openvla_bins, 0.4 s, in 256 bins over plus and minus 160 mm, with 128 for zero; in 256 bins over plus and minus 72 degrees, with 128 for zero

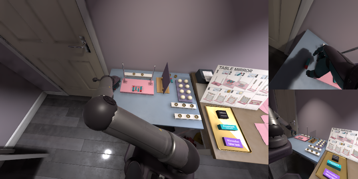R -169 -38 843, 0 53 85, 16 -84 52, 42, tips 15 8 125, 15 86 126, 6 44 74, -10 40 66, -22 39 60. Base. Camera 745, 0 -53 -85

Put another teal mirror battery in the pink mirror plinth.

128 130 131 128 128 128 112 128 128 128 128 128 128 128 128 128 128 128 128 128 128 128 128 128 128
